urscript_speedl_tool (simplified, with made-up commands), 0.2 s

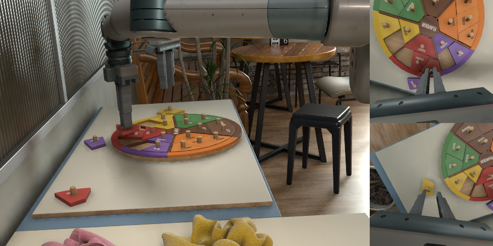R -79 317 1518, 0 100 -1, -49 -1 -87, 36. L -183 354 1204, 0 100 0, 47 0 -88, 12. Base. Camera 1198, -2 29 96, 100 6 0

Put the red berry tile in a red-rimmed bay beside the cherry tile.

right: speedl(in_tool([-0.006, -0.009, -0.002, 0.00, 0.00, 0.00]), a=5)
right: rq_move(184)
left: speedl(in_tool([0.003, 0.001, 0.009, 0.00, 0.00, 0.00]), a=5)
left: rq_move(254)
set_base([0.000, 0.000, 0.00])
